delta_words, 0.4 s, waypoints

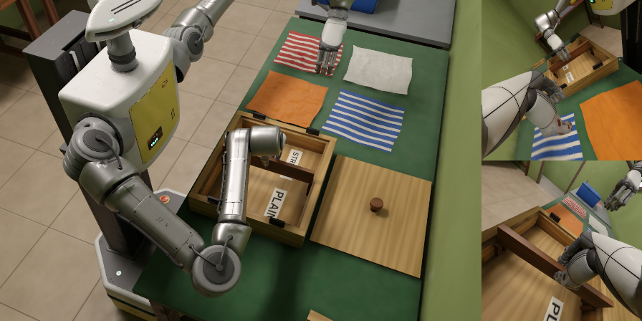R 93 963 792, -1 100 0, 33 0 94, 6, tips 16 37 134, 24 59 135, 6 59 135, -11 59 131. L 283 849 1114, 0 100 0, 27 0 96, 50, tips 13 -18 134, 25 -84 135, 6 -84 135, -11 -84 131. Base. Camera 1064, 1 77 63, 100 -1 0

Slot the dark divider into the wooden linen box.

R right 1 down 7 away 1 tipaway 0 close 6t496534484i497480490m499488493r500497498 L right 0 tipaway 0 open 1t500500500i500500500m500500500r500500500 B500500500
